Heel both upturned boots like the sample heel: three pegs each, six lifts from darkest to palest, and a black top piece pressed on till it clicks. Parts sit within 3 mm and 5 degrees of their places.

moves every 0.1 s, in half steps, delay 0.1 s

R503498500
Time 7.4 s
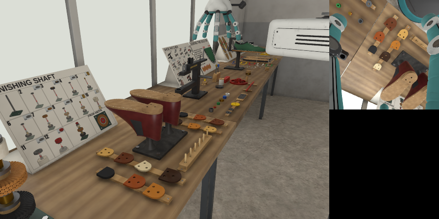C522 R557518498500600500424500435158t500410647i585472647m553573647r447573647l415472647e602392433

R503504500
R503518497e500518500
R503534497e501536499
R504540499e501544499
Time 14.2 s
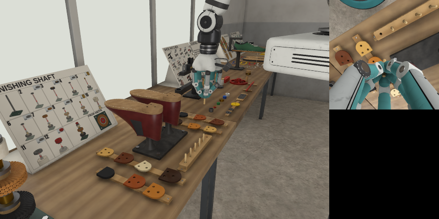C522 R540564455499600500408499540002t500491647i508497647m506507647r495508648l491497648e578411432

R430446520
R414474524
R411498524
R424510520
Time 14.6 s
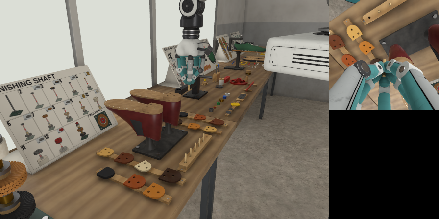C522 R523554460500600500408500540003t500491647i508497647m506507647r495508648l491497648e579410429

R445510514
R471504507
R491500502m498496498l504503497
hold
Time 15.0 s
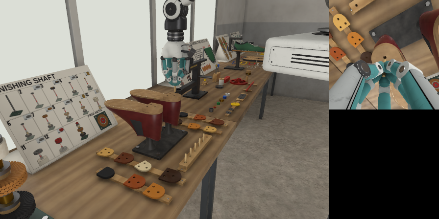C522 R513556463500600500408500540003t500491647i508497647m506507647r495508648l491497648e571415432

hold
R503508500501500501500
R503518500503500500500
R501520499503500500500
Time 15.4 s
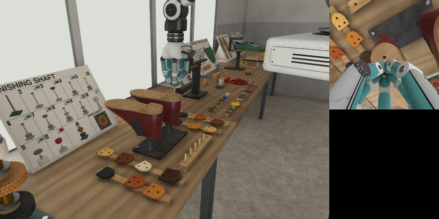C522 R513558463500600501408499540003t500491647i508497647m506507647r495508648l491498648e571416432

R501516499
R503516500
R504518502t500503498m497496497l503501498
R503512500
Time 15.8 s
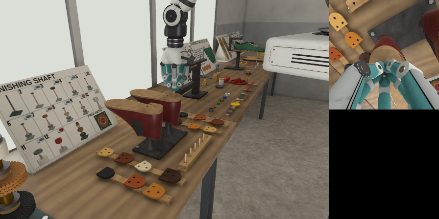C522 R512562463500600502408499540003t500491647i508497647m506507647r495508648l491498647e568418433

hold
hold
hold
R503496500t500503499i496501498m498497498r503497498l503501499
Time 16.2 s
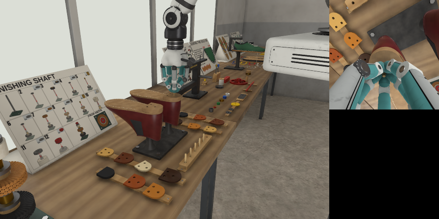C522 R512563463500600502408499540002t500491647i508497647m506507647r495508648l491497647e567419434

Rt500501499i499500499m499499499r501499499l501500499
Rt500499500i501500500m500501500r500500499l499500500
Rr499500500
Rt500499500i501500500m501501500r499501500l499500500
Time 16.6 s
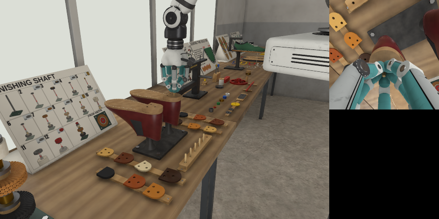C522 R512563463500600502408499540005t500490647i509496648m506508647r494509648l490497648e567419434

R503496500t500499500i501500500l499500500
R503494500t500497500i503499500m502502500r498503500l497499500
R504488499t500494500i507498500m503505500r496506499l494498500
R506470497497500500500t500491499i509497499m505507499r495507498l492497499
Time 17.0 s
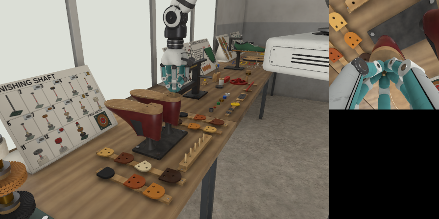C522 R512562463500600502408499540009t500488647i511496648m508510647r493511648l488497648e568419433

R512454495t500492500m504507500r495506499
R540464475l495498500
R570484453
R587504441l499499500
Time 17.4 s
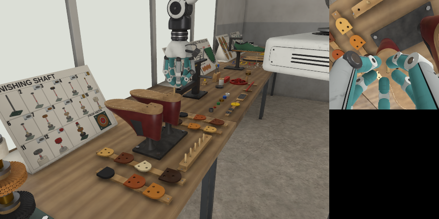C522 R518556459500600501408499540026t500479647i519493647m512517647r488517647l480494647e573413431

R585522442
R573552453
R557578465
R537596478
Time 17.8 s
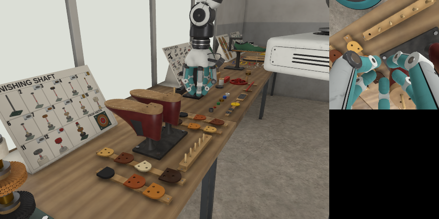C522 R535564447500600501408499540027t500479647i520493647m512517647r487517647l480493647e578409427

R521602487
R515602492
R516596494499500501500
R512574495
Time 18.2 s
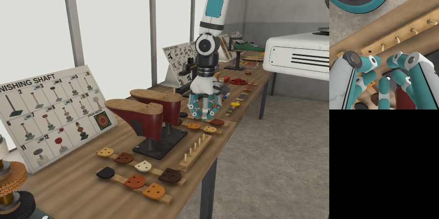C522 R539586445500600500408500540027t500479647i520493647m512517647r487517647l480493647e563422433

R509550498
R506524497
hold
R503498500500500500500
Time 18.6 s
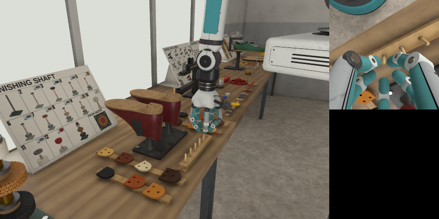C522 R540596444500600500408500540027t500479647i520493647m512517647r487517647l480493647e555433437

R503498500
hold
R503502500t500502500i498501500m499497500r502498500l502501500
R503520500t500505500i495502500m497495500r504495500l505502500
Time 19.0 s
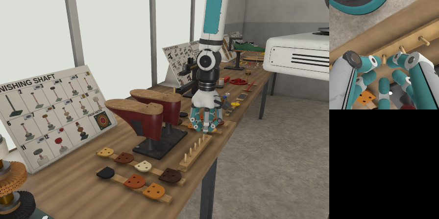C522 R540596444500600500408500540027t500479647i520493647m512517647r487517647l480493647e555433437

R501538499t500505500m496495499
R501532499t500505500i495502500m496495499r504495499l505502500
R501516501t500505500i495502500m496495499r504495499l505502500
R503504500t500505500i495502500m497496500r504495500l505502500
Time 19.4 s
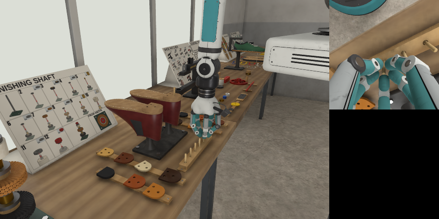C522 R540602444500600500408500540014t500485647i514495647m508512647r492512647l485495647e552438438

Rt500505500i494502500m497496500r503496500l506502500
Rt500506499i494502499m497495499r504495499l506502499
Rt500506499i492503501m496494501r505493501l508502501
Rt500507499i492502501m495493501l508502501
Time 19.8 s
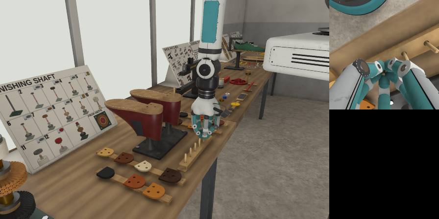C522 R540603444500600500408500540006t500489648i511497649m506509648r494509649l489497648e552439439

Rt500505498i492502497m496493498r504493497l508502497
Rt500503498i494502494m496495494r504494494l506502494
R503498500r503495493
R503480500
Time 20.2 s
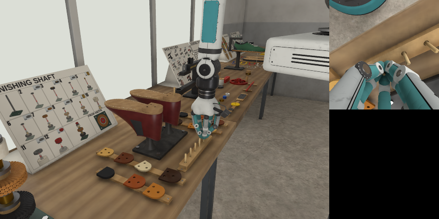C522 R540603444500600500408500540002t500491648i508497649m505507649r495508650l491497649e552439439

R503458500
R499432501
R493414507
R491400508
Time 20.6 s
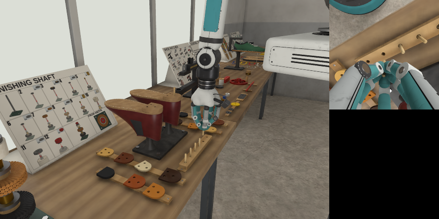C522 R539592444500600500408500540002t500491647i508498648m505507648r495508648l491497648e556431436

R490392507
R490390507
R488392508t500503498i496501497m497496497r503496498l505503497
R481394515
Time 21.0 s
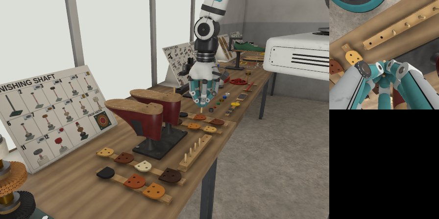C522 R537569446499600500408499540002t500491647i508498648m505507648r495508648l491497648e572414429

R472398523
R453418540
R435442553
R423470564
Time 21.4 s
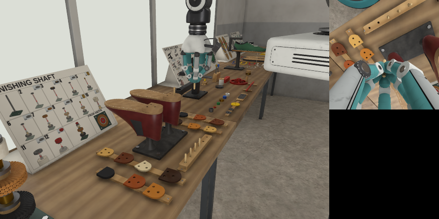C522 R528549453499600500408499540003t500491647i508497647m505508647r495508648l491498648e584406424

R419492568
R427516563
R442532549
R470540527
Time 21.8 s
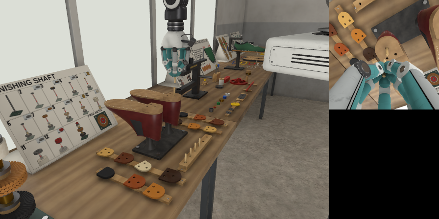C522 R511549466500600499408501540003t500491647i508497647m505508647r495508648l491498648e575412431

R493538507
R504524499
hold
hold
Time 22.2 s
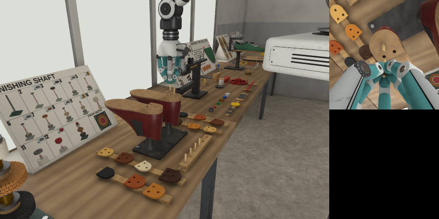C522 R509556469500600500408500540003t500491647i508497647m505508647r495508648l491498648e569418435

hold
R503508500501500499500
R501516499503500497500
R501516499
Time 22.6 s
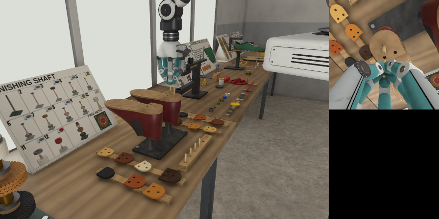C522 R509558469501600500408501540003t500491647i508497647m505508647r495508648l491498648e569419435

R501510501
R504510502
R503512500
R501514499
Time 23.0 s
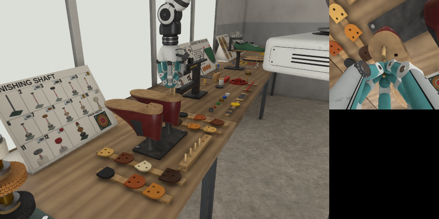C522 R509561469501600501408501540003t500491647i508497647m505508647r495508648l491498648e567420436

R501514499
R504508499
hold
hold
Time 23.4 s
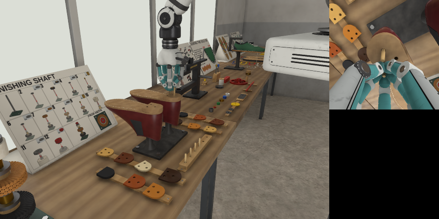C522 R509563469501600501408501540003t500491647i508497647m505508647r495508648l491498648e565422436

hold
R503498500i497501499m497497498r502497498l503502498
R503496500t500501499i499500499m499499499r501499499l501501499
Rt500499500i500500499m500501500r500501500l499500500
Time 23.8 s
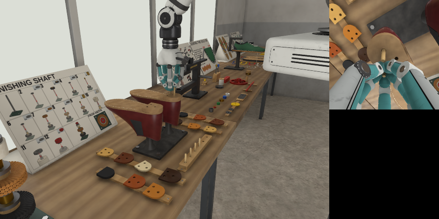C522 R509563469501600501408501540003t500491647i509497648m505508648r495509648l491498648e565422436

Ri501500500
Rt500499500m501501500r499501500l499500500
Rt500499500i501500500
R503494500t500497500i503499500m502502500r498502500l497499500
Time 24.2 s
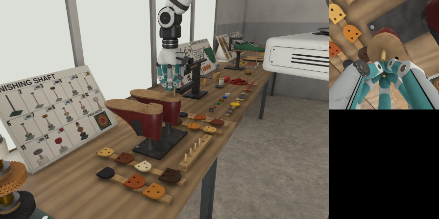C522 R509563469501600501408501540006t500490647i510497647m506509648r494510648l489497648e565422436

R503488500t500494499i506498499m504505499r496504499l494498499
R504470499t500491500i508497500m505506499r495506499l492497499
R507456493499502501500t500492500i508497500m505507499r495506499l492497499
R526462466497506503500l495498500
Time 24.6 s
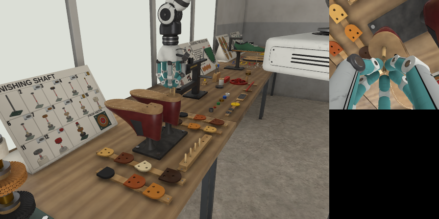C522 R509559468501600501408500540019t500482647i516495647m510514646r490514647l484495647e567420436

R550478436499510501500m502502500
R562492420500514500500l499499500
R564502416500516500500
R562516417500516500500
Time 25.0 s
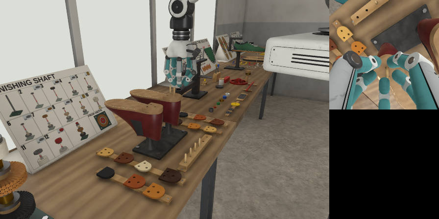C522 R519555454500600500412500548026t500479647i520494647m512517646r488517647l480494647e574412429

R559530422499516501500
R550554439499518501500
R539578457499518499500
R528594475499516499500
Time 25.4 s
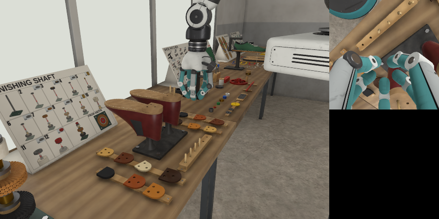C522 R530565439500600501419499559026t500479647i520494647m513517646r488517647l480493647e575410423

R519600488499516501500
R515600492499516501500
R513592494500514500500
R512572495501510501500
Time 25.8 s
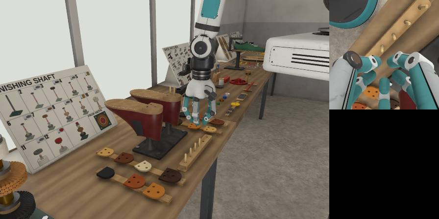C522 R534587436501600500427501568026t500479647i520494647m513517646r488517647l480493647e560423427

R509548498500506503500
R506522497
R503504500500502500500
hold
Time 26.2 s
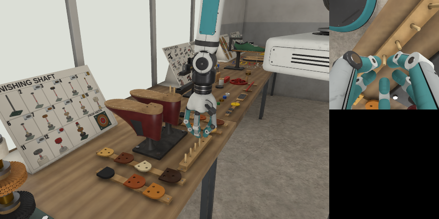C522 R535596435500600500430500571026t500479647i520494647m513517646r488517647l480493647e552433430

hold
R503520500t500502500i498501500m499499500r501498500l502501500
R503542500t500505500i495502500m497497500r503495500l505502500
R503536500t500505500i495502500
